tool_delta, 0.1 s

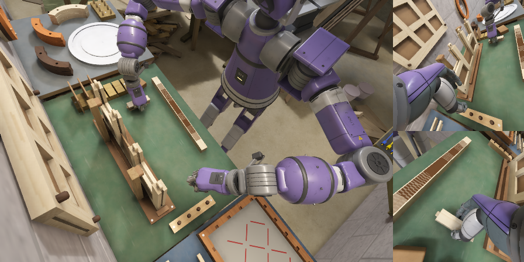R -149 896 667, -21 92 33, 51 39 -77, 28, tips 15 25 124, 24 68 125, 7 68 126, -10 40 62. L 131 674 201, 0 100 0, 97 0 -25, 44, tips 15 -17 124, 24 -76 125, 6 -76 125, -10 -40 66. Base. Camera 927, 13 85 50, 99 -15 0

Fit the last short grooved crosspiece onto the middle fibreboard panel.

R500500500500500500485t502517496i499490497m499490496r500500497 L500500500500500500499t500500500r500501500
